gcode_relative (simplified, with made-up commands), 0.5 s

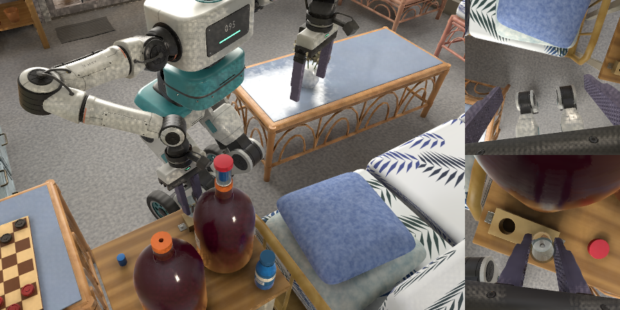R 326 -389 690, 17 -2 -99, -14 -99 0, 34. L 440 -21 950, 0 0 -100, 0 -100 0, 128. Base. Camera 801 -813 1539, -43 55 -72, 78 62 1

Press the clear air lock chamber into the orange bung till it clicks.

T1 G91 G1 X-1.9 Y-44.8 Z99.9 A-0.1 B-0.2 C-4.8 S23.4
